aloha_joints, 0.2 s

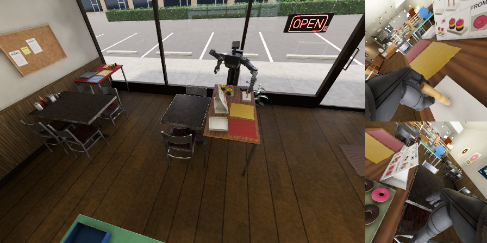R joints 123 19 -112 89 86 -67 71, 587 -29 307, 0 0 -100, 100 0 0, 81, tips 13 -10 103, 18 89 104, 3 90 105, -11 90 102, -24 88 86. L joints 72 55 -65 46 75 -51 5, 645 542 122, 3 -3 -100, -96 -26 -2, 8, tips 13 -26 105, 20 -50 105, 5 -43 104, -8 -35 51, -18 -34 46. Torso joints 697. Base. Camera 2808 1018 1401, -57 -48 -67, -60 80 -6
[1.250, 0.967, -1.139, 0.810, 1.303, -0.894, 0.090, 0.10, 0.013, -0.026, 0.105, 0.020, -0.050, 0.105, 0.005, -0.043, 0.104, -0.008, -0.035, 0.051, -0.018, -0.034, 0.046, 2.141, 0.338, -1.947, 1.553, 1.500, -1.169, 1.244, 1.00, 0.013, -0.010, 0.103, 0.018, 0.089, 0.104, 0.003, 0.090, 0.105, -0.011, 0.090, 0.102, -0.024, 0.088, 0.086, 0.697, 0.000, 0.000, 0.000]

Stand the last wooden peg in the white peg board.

[1.249, 0.967, -1.139, 0.811, 1.303, -0.894, 0.091, 0.09, 0.013, -0.023, 0.105, 0.021, -0.056, 0.105, 0.005, -0.048, 0.105, -0.009, -0.035, 0.052, -0.017, -0.034, 0.046, 2.142, 0.338, -1.947, 1.554, 1.500, -1.169, 1.244, 1.00, 0.013, -0.010, 0.103, 0.018, 0.089, 0.104, 0.003, 0.090, 0.105, -0.011, 0.090, 0.102, -0.024, 0.088, 0.086, 0.696, 0.000, 0.000, 0.000]
